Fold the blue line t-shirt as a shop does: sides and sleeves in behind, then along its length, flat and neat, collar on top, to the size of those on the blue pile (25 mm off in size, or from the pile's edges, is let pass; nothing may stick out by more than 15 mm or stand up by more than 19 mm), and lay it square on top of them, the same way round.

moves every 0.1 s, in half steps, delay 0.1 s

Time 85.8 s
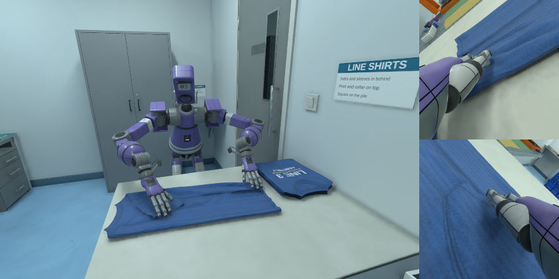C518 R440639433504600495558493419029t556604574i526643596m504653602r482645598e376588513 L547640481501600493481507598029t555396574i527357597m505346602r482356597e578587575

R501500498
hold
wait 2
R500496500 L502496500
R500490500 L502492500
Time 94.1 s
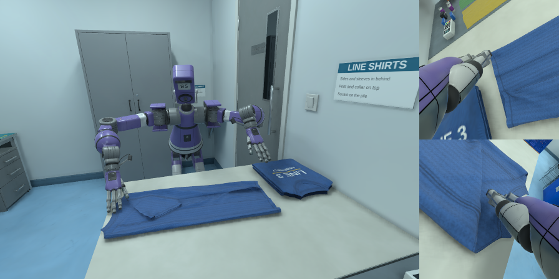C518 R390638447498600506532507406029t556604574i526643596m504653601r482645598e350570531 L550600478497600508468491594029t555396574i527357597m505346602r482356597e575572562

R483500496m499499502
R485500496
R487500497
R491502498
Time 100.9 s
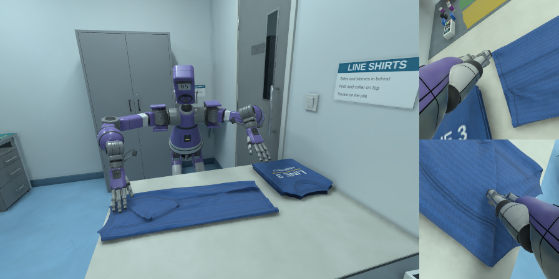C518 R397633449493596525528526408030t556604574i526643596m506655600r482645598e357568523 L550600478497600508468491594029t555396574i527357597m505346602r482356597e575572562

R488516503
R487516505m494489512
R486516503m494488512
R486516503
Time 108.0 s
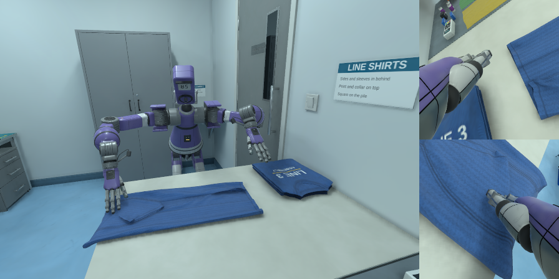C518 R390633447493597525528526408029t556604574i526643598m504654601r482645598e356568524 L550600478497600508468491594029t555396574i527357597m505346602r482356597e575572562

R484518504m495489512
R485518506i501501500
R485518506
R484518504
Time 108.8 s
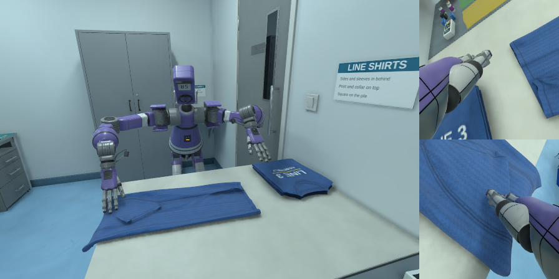C518 R388633447493597524528525407030t556604574i527644596m504654601r482645598e355568525 L550600478497600508468491594029t555396574i527357597m505346602r482356597e575572562

Ri500500501
hold
R491518506
R491516506
R491514506
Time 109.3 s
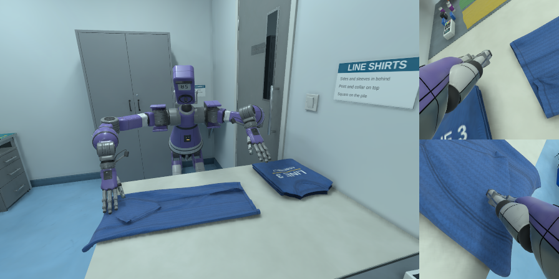C518 R388633447493597524528525407030t556604574i527644597m504654602r482645598e356568525 L550600478497600508468491594029t555396574i527357597m505346602r482356597e575572562

R493508506m496487511
R493502506
R495494505m498489510
R497488505
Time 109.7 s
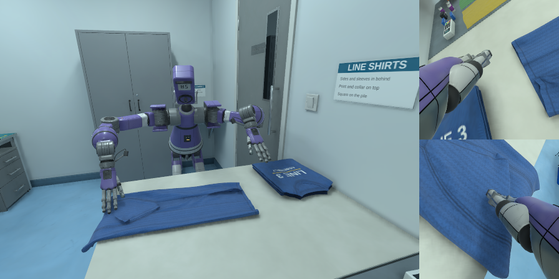C518 R387632447493596526527527408028t556604574i527644597m501650605r482645598e356568525 L550600478497600508468491594029t555396574i527357597m505346602r482356597e575572562

R499478502m501493506
R500468500m501497503
R501460498500502500500m502503497
R504454499494502499500m503508493
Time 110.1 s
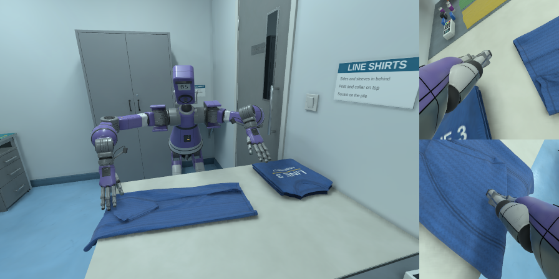C518 R387627447492595529526530408024t556604574i527644597m501642612r482645598e356565524 L550600478497600508468491594029t555396574i527357597m505346602r482356597e575572562

R513450501487504499500m503509492
R528442504483506496500e482476519
R540438505480506495500m501505496
R552432504480506495500
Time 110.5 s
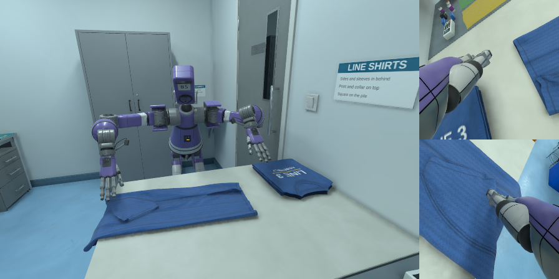C518 R391615447495598519524520405029t556604574i527644597m504651604r482645598e353561528 L550600478497600508468491594029t555396574i527357597m505346602r482356597e575572562

R559432504482506494500
R559434504483504496500
R557438505485504496500
R550446504487504497500
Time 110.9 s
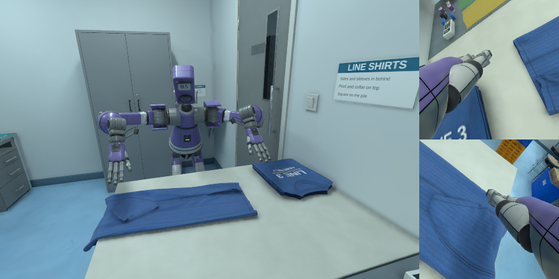C518 R403601448498600505520506402030t556604574i527644597m505654602r482645598e353558528 L550600478497600508468491594029t555396574i527357597m505346602r482356597e575572562

R536462504491502498500
R515484501
hold
hold
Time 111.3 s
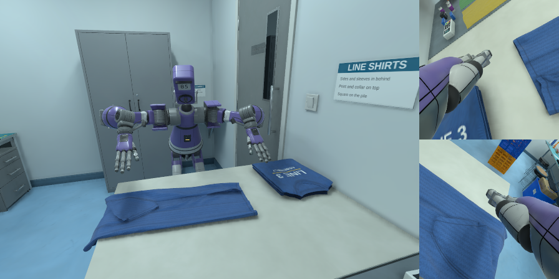C518 R409595448500600500519500402030t556604574i527644597m505654602r482645598e354556527 L550600478497600508468491594029t555396574i527357597m505346602r482356597e575572562

hold
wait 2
B500499501
B500497502
B499494503
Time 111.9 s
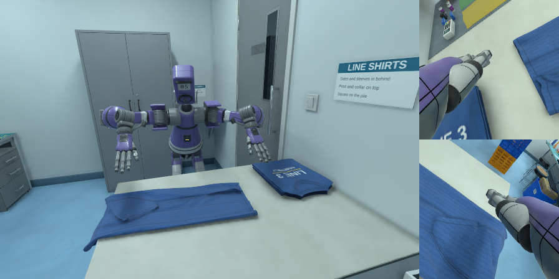C518 R409595448500600500519500402030t556604574i527644597m505654602r482645598e354556527 L550600478497600508468491594029t555396574i527357597m505346602r482356597e575572562

B499491505
B499489506
B498488508
B498486509
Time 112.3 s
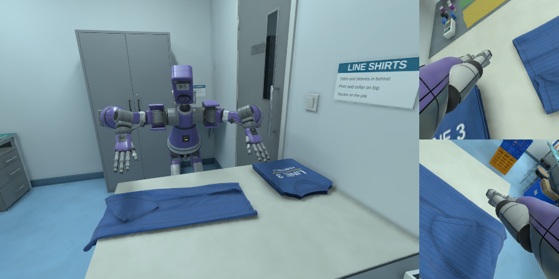C518 R408595447500600500521500402030t556604574i527644597m505654602r482645598e351556525 L548600479497600508466491594029t555396574i527357597m505346602r482356597e571572564

B497483510
B497481511
B497479513
B497477514
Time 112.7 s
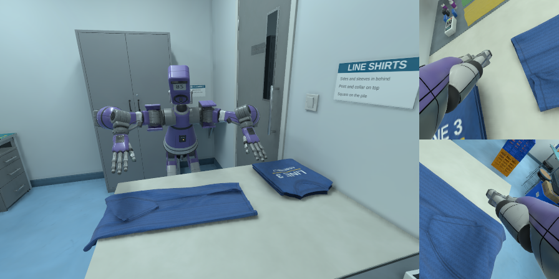C518 R405595445500600500524500403030t556604574i527644597m505654602r482645598e346556521 L545600482497600508463491593029t555396574i527357597m505346602r482356597e565572568

B496475515
B496473516
B496471517
B496470518
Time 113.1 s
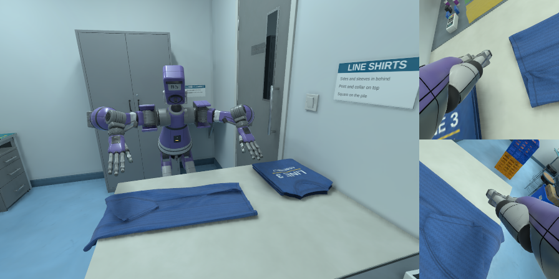C518 R402595443500600500528500404030t556604574i527644597m505654602r482645598e339556516 L540600486496600508459491591029t555396574i527357597m505346602r482356597e555572572

B496468519
B495466520
B495465521
B495465521
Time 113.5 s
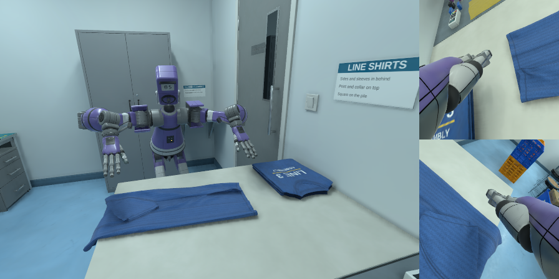C518 R398595439500600500534500406030t556604574i527644597m505654602r482645598e331556508 L532600489496600508454491588029t555396574i527357597m505346602r482356597e543572577

B495463522
B495462523
B495461524
B495461524
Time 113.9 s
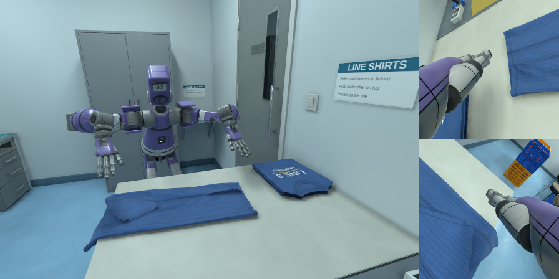C518 R394595435500600500539500408030t556604574i527644597m505654602r482645598e324556501 L526600493495600507449491585029t555396574i527357597m505346602r482356597e533572581

B494460524
B494459524
B494459524
B495459525
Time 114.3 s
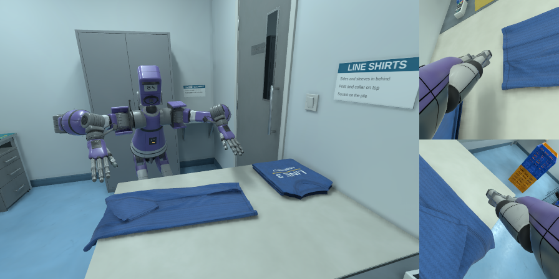C518 R389595429500600500546500411030t556604574i527644597m505654602r482645598e313556488 L515600498495600507442491581029t555396574i527357597m505346602r482356597e513572586

B495458525
B495458525
B494458525
B494459525
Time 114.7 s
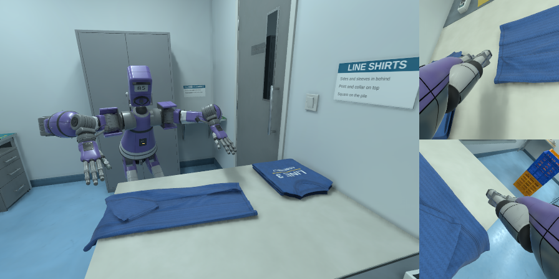C518 R385595423500600500553500415030t556604574i527644597m505654602r482645598e304556477 L506600501494600507436491577029t555396574i527357597m505346602r482356597e497572589

B494459525
B495459524
B495460523
B495461523
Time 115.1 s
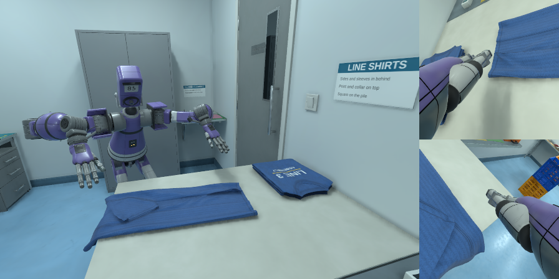C518 R381595418500600500559500419030t556604574i527644597m505654602r482645598e297556465 L496600504494600506431491572029t555396574i527357597m505346602r482356597e481572591

B495463523
B495464522
B495464521
B495465521
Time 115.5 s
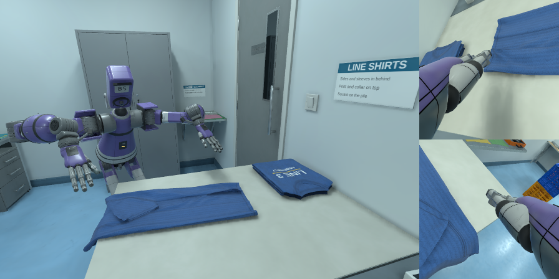C518 R378595412500600500564500423030t556604574i527644597m505654602r482645598e291556454 L487600506493600506426491567029t555396574i527357597m505346602r482356597e467572592

B495466521
B495468519
B496471517
B496472517
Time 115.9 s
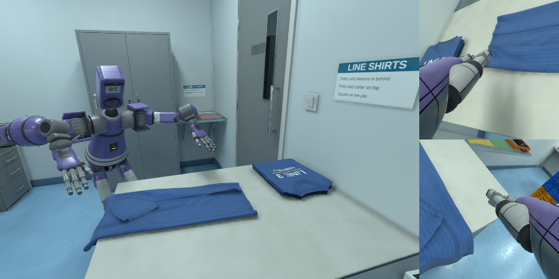C518 R375595407500600500568500427030t556604574i527644597m505654602r482645598e287556446 L479600507493600505423491563029t555396574i527357597m505346602r482356597e456572592

B496473517
B496474515
B497477513
B497479513
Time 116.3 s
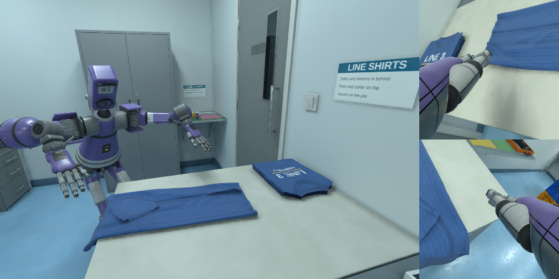C518 R373595403500600500572500430030t556604574i527644597m505654602r482645598e283556436 L472600508493600505420491559029t555396574i527357597m505346602r482356597e443572591

B497481512
R500500502 B498483510
B498486508
B498488507
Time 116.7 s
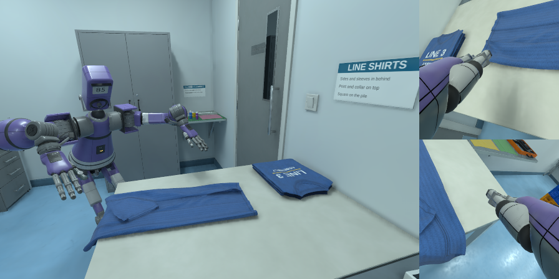C518 R372595400500600500574500433030t556604574i527644597m505654602r482645598e281556430 L468600508493600505418491556029t555396574i527357597m505346602r482356597e437572590

B498490506
B499492505
B499494504
hold
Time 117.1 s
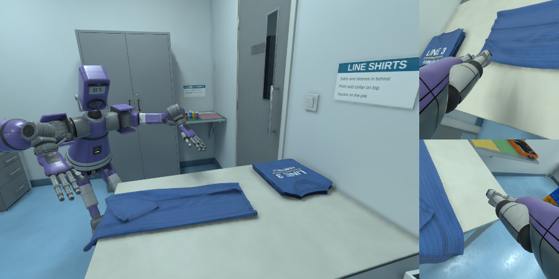C518 R372595398500600500575500434030t556604574i527644597m505654602r482645598e280556427 L465600508493600505417491555029t555396574i527357597m505346602r482356597e433572590

B500499501
B501498502
B502496504
B502493505
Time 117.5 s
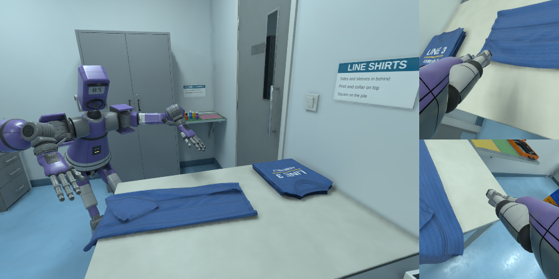C518 R373595398500600500576500434030t556604574i527644597m505654602r482645598e281556426 L465600508493600505417491554029t555396574i527357597m505346602r482356597e433572590

B503491507
B504488510
B506486513
B507483515
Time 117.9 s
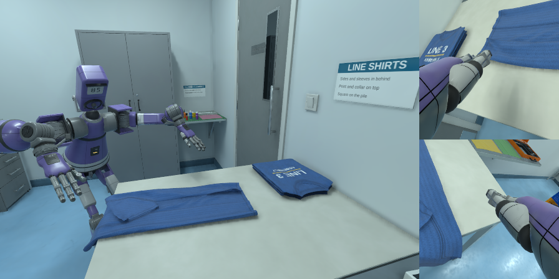C518 R374595396500600500577500436030t556604574i527644597m505654602r482645598e282556423 L465600508493600504415491553029t555396574i527357597m505346602r482356597e431572589

B507481516
B508479518
B509477520
B510475522
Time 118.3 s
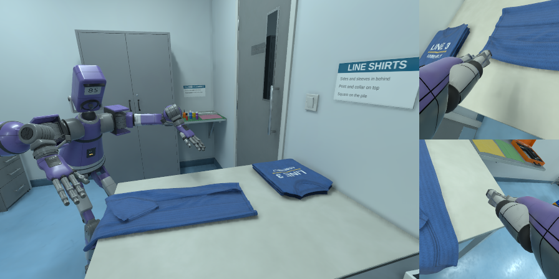C518 R380595391500600500580500440030t556604574i527644597m505654602r482645598e286556411 L464600507492600504413491548029t555396574i527357597m505346602r482356597e425572586

B511473524
B511472525
B512469527
B513467529
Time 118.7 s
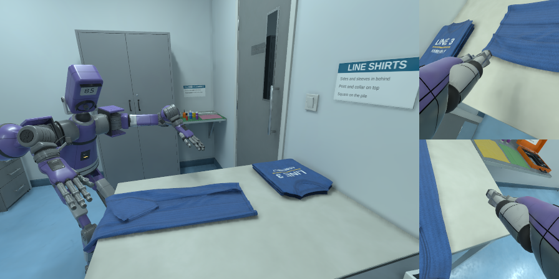C518 R387595384499600500584500446030t556604574i527644597m505654602r482645598e293556397 L463600507492600503409491542029t555396574i527357597m505346602r482356597e418572582

B514466530
B514465531
B515464532
B515463533
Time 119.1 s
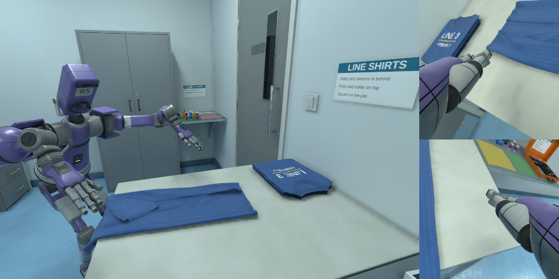C518 R397595377499600500589500454030t556604574i527644597m505654602r482645598e302556381 L461600506492600503406491533029t555396574i527357597m505346602r482356597e410572577

B515462533
B516461534
B516461535
B517460536
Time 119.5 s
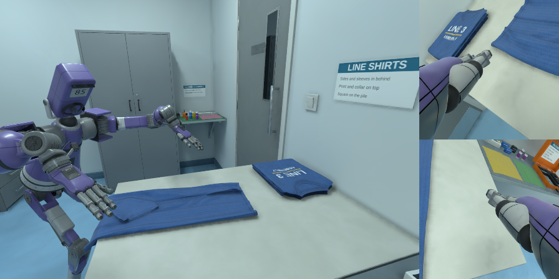C518 R409595370500600500593500463030t556604574i527644597m505654602r482645598e315556364 L460600505492600502403491524029t555396574i527357597m505346602r482356597e401572570

B516460535
B516459535
B517459536
B517460536
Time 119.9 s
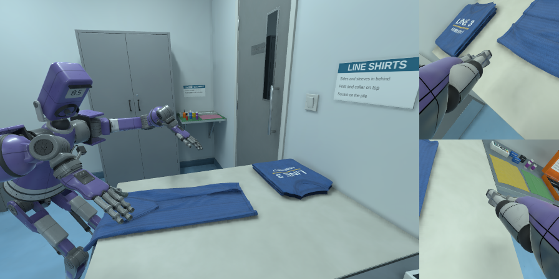C518 R422595364500600500596500473030t556604574i527644597m505654602r482645598e329556348 L459600503491600501401491513029t555396574i527357597m505346602r482356597e394572562

B516461535
B516460536
B516461534
B516461534
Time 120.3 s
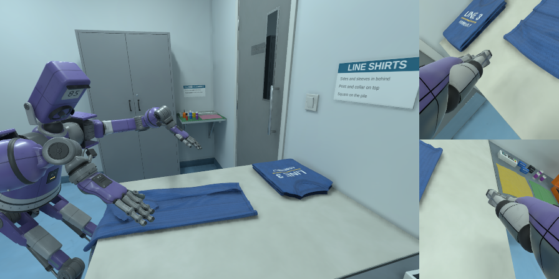C518 R436595360500600500599500484030t556604574i527644597m505654602r482645598e345556334 L458600502491600500400491503029t555396574i527357597m505346602r482356597e387572554

B515462533
B515463533
B514465531
B514466531
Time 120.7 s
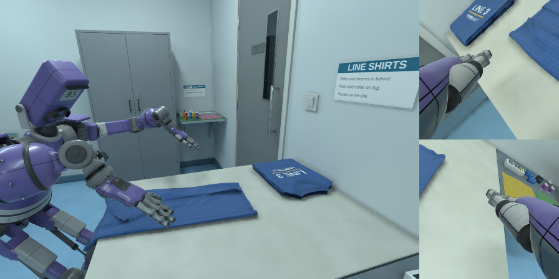C518 R449595356500600500600500493030t556604574i527644597m505654602r482645598e360556323 L457600500491600499401491493029t555396574i527357597m505346602r482356597e381572545

B513468528
B513469527
B512471525
B511472525
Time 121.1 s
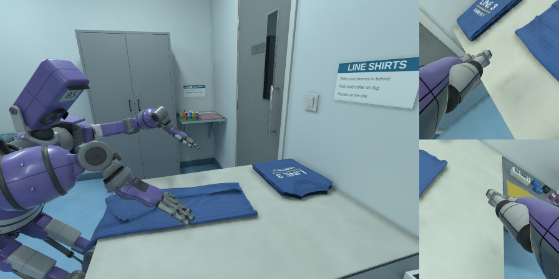C518 R461595355500600500600500501030t556604574i527644597m505654602r482645598e374556314 L456600499491600499402491485029t555396574i527357597m505346602r482356597e377572538

B510474523
B509477520
B508479518
B507481517
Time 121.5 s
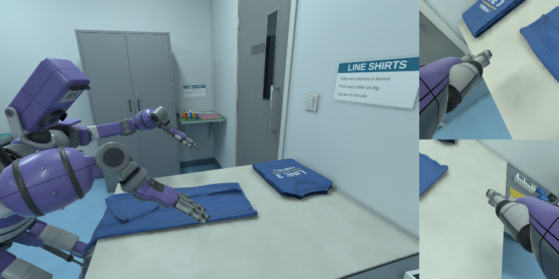C518 R469595354500600500600500507030t556604574i527644597m505654602r482645598e383556309 L456600498492600498403491479029t555396574i527357597m505346602r482356597e375572533

B506483515
B505485513
B505488511
B504491508
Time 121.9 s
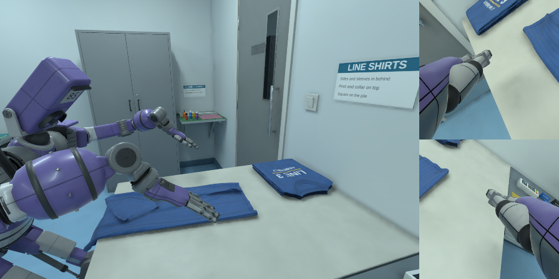C518 R475595354500600500599500512030t556604574i527644597m505654602r482645598e393556305 L455600497492600498404491474029t555396574i527357597m505346602r482356597e373572528

B503493506
B501495504
hold
hold
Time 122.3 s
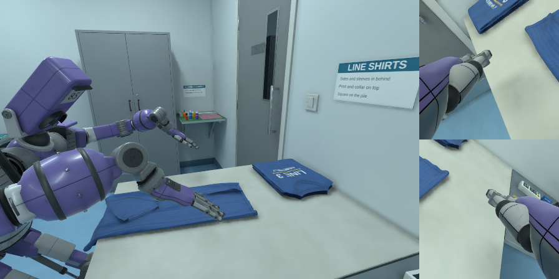C518 R478595355500600500599500514030t556604574i527644597m505654602r482645598e395556304 L455600497492600498404491473029t555396574i527357597m505346602r482356597e372572526

hold
hold
hold
Rm500500499
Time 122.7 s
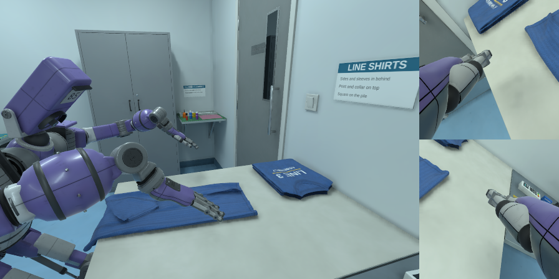C518 R477595355500600500599500514030t556604574i527644597m505654602r482645598e395556304 L455600497492600498404491473029t555396574i527357597m505346602r482356597e372572526

Rt509494503i499496504m500498501
Rt522470519i497485515m500490509r501495505
Rt516440537i496476520m499476516r502485513
Rt485415546i495469521m499462517r504477517
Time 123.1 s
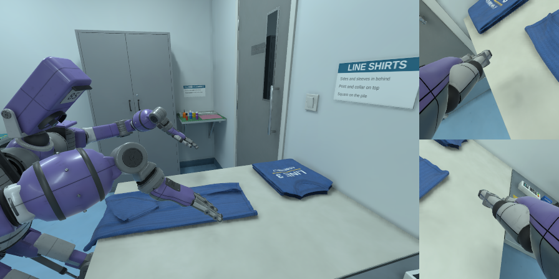C518 R477595355500600500599500514042t575579590i524631610m504642614r483640603e395556304 L455600497492600498404491473029t555396574i527357597m505346602r482356597e372572526

Rt446411534m499468512r504470518
Rt444438515i498485507m500482504r503478511
Rt465467501m500491501r502485506
Rt488486497
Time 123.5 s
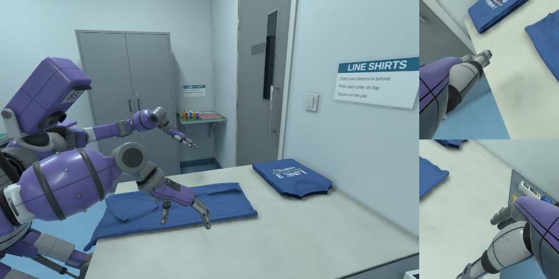C518 R477595355500600500599500514096t522493625i521607624m504610626r487610620e395556304 L455600497492600498404491473029t555396574i527357597m505346602r482356597e372572526

Rt493495499r500497501
Lt501500500
Rt496499500 Lt513510505i499505506m500503503r500500501
Lt523536522i497514514m500515512r502506507
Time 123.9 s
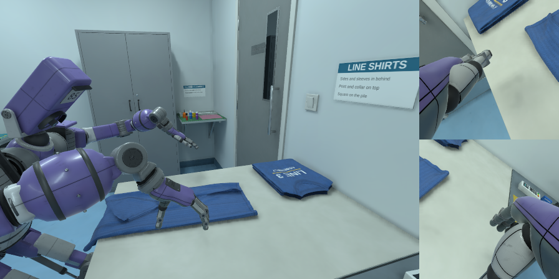C518 R477595355500600500599500514096t515488623i521606624m504606626r487607621e395556304 L455600497492600498404491473030t558398576i527357598m505347602r482355597e372572526

Lt512565539i495530523m499526518r503515513
Lt476587545i495531521m499537519r504529520
Lt445584531i497522513m500531512r503523515
Lt446558512i499512506m500522506r502517509
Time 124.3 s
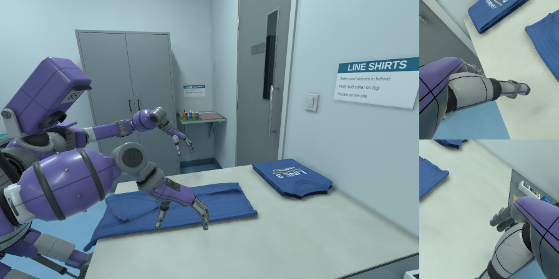C518 R477595355500600500599500514096t515488623i521606624m504606626r487607621e395556304 L455600497492600498404491473071t563469619i522386621m504378622r485376614e372572526

Lt469530499r502513505
Lt488512497
Lt494504498
R499500504502500500500
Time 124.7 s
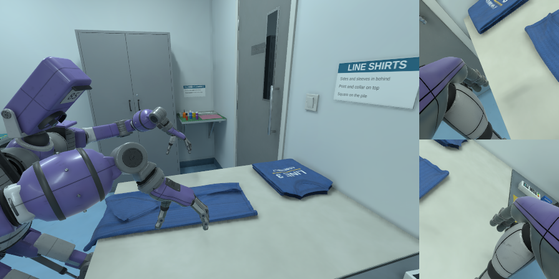C518 R477595355500600500599500514096t515488623i521606624m504606626r487607621e395556304 L455600497492600498404491473096t518512623i521394624m504394625r488393621e372572526

R498502517506498501500 Lt497500500
R497504532515498503500
R495506548522496505500
R493506564529496507500
